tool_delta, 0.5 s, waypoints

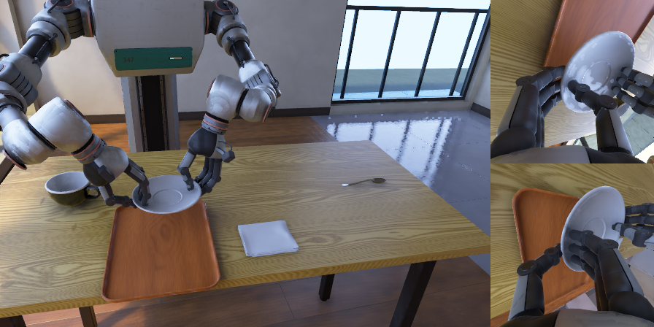R -222 453 671, 48 84 23, 76 -54 36, 3, tips 0 -19 145, 23 4 146, 0 1 145, -23 3 145. L -112 455 730, -34 91 -22, -76 -41 -50, 1, tips 0 2 141, 23 -16 146, 0 -17 146, -23 -15 146. Base. Camera 1286, 2 47 88, 100 -4 0

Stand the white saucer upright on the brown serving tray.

R486471503501498503497t500510497i500497499m500499499r500499500 L515517526500499503499t500499500i500505498m500506498r500506498 B500500500
